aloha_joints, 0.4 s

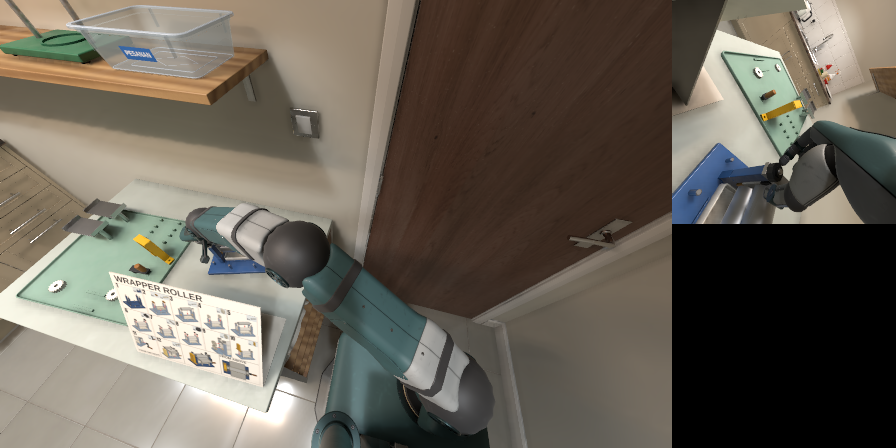R joints -70 55 67 17 -30, 320 702 158, 33 3 -94, -6 100 1, 19, tips 15 23 124, 15 72 125, 6 44 74. Torso joints 660. Base. Camera 12 190 803, 59 13 -80, 21 -98 0
[-1.221, 0.951, 1.161, 0.305, -0.520, 0.20, 0.015, 0.023, 0.124, 0.015, 0.072, 0.125, 0.006, 0.044, 0.074, 0.660, 0.000, 0.000, 0.000]

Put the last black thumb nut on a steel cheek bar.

[-1.237, 0.905, 1.305, 0.097, -0.818, 0.20, 0.015, 0.023, 0.124, 0.015, 0.071, 0.125, 0.006, 0.044, 0.074, 0.660, 0.000, 0.000, 0.000]
